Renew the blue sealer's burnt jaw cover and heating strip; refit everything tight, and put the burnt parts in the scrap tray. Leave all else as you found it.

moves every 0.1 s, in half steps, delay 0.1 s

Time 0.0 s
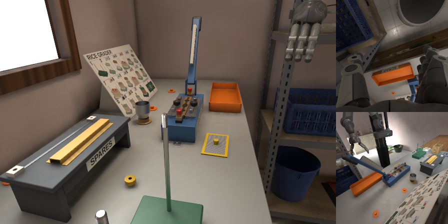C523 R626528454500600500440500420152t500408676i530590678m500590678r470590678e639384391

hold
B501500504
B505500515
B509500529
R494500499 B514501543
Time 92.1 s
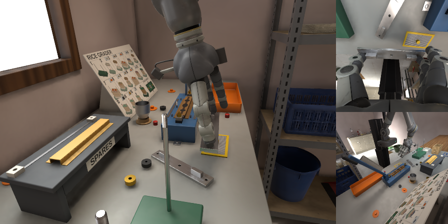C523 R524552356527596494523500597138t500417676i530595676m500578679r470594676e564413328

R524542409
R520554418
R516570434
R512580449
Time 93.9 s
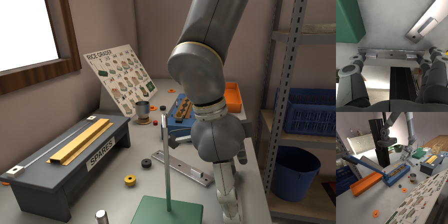C523 R530580334527596494523500597143t500415678i530612667m500581680r470609669e551425318

Rt500494498i500506495r500512490
Rr500510492
Ri500505496
R500496500t500504500i500505495m500496500
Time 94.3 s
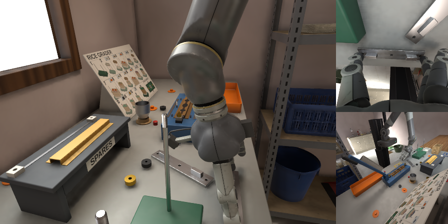C523 R530580334527596494523500597152t500408676i530620661m500590678r470624658e551425318

R500476500t500512500m500488500
R499452504m500488500
R498432524502504502500t500510499m500489499
R497426548501512504500t500508499m500489499
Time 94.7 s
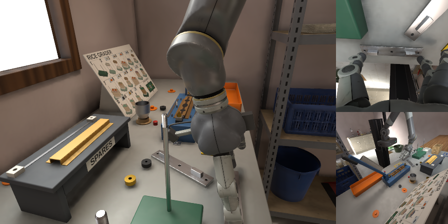C523 R530572335526596494523500597136t500419676i530624657m500578678r470625657e558418319

R495436570503520507500t500507500m500489500
R495452588505526507500t500506500m500488500
R496466596505530509500t500507500m500487501
R495476600507532509500t500507499m500488500
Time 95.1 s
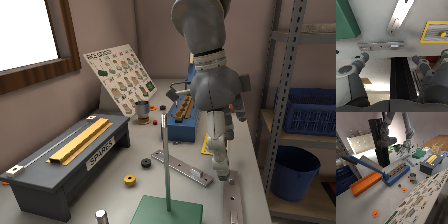C523 R529559351520598492539499592114t500427676i530624657m500564678r470625657e566412328

R495482602507532509500t500508500m500488500
R493488600509530509500t500508500m500489500
R493492602509530507500t500509500m500488495
R495492602509530507500t500510500m500488490
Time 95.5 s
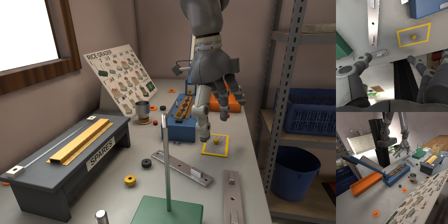C523 R527556374511599494561499580091t500435676i530624657m500550678r470625657e565412335

R493494600511530508500t500510500m500487484
R493498600511532508500t500510500m500489487
R493500600511532506500t500509500m500491492
R495500602511530506500t500511493m500497497
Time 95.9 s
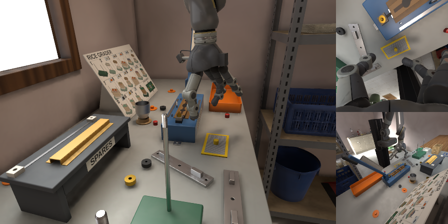C523 R526555394505600498576498565066t500445676i530624657m500534663r470625657e561414340

R495500600511530506500t500512488m500497499
R493500600513530506500t500512485
R491500600514530504500t500512487
R493502602514532504500t500508494
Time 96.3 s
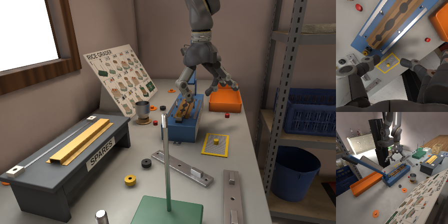C523 R524555420501600506591496542045t500461664i530624657m500530660r470625657e552421349

R493502602514532504500t500498504i500498502m500495498r500498501
R493502600512530502500t500494505i500501500m500499500r500499500
R493504600512530502500t500500498r500500499
R491506598512528502500t500504495m500502501
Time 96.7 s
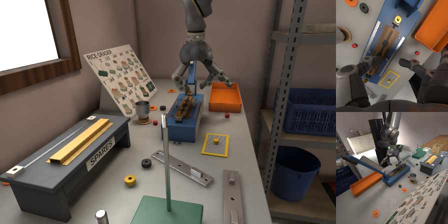C523 R522555443502599514598495518042t500462663i530625657m500527659r470623658e543431357

R493508590512522502500
R495510574508516501500t500503498r500501500
R497516544504510501500t500503499r500500501
R499520520t500502500r500500501
